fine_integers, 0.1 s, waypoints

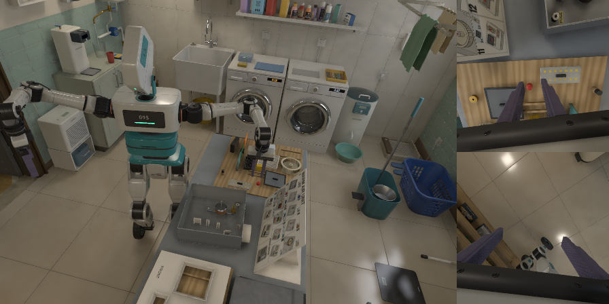R 450 -409 270, 0 0 -100, -82 -58 0, 128. L 267 589 115, 0 0 -100, -13 -99 0, 36. Base. Camera 1364 372 1105, -79 4 -61, 0 100 7
44962,-40946,26973,27891,-14404,56,12800,26696,58908,11526,-31311,2034,51,3631,0,0,0

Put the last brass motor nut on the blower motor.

44966,-40981,26920,27994,-14279,42,12800,24635,63648,10645,-30330,-8181,60,3631,-67,-1,-3
